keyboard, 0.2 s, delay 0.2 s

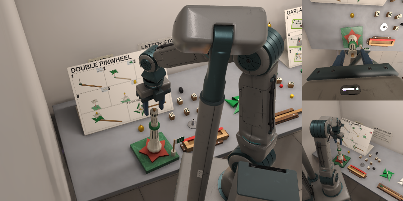R 2 858 845, 0 100 0, 88 -1 48, 50. Camera 1116, -1 70 72, 100 1 0

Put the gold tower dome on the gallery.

> a12 f9 w28 q3
